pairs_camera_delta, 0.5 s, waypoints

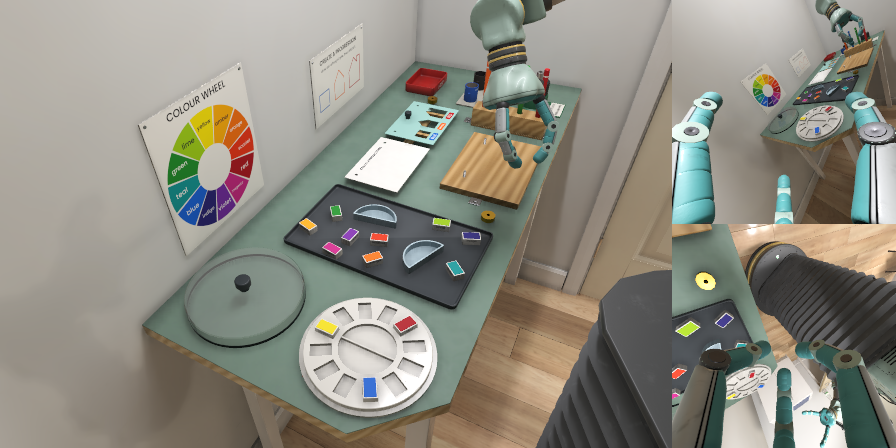R 312 -110 811, 20 97 12, 21 7 -98, 32, tips 0 -26 147, 20 12 146, -20 12 146. L 73 225 359, -22 -57 79, 97 -16 16, 142, tips 0 82 147, 71 -41 147, -71 -41 147. Base. Camera 1460, -6 -75 -66

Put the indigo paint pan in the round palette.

R: position x=-15 y=+25 z=+41 rotation rx=+10.8 ry=-34.4 rz=-12.4 grip=+5 thumb thumb_x=+0 thumb_y=-1 thumb_z=+0 index index_x=+3 index_y=+2 index_z=+1 middle middle_x=-3 middle_y=+2 middle_z=+1 | L: position x=+0 y=+0 z=+0 rotation rx=+0.0 ry=+0.1 rz=+0.0 | base forward=+0 left=+0 turn_left=+0.0
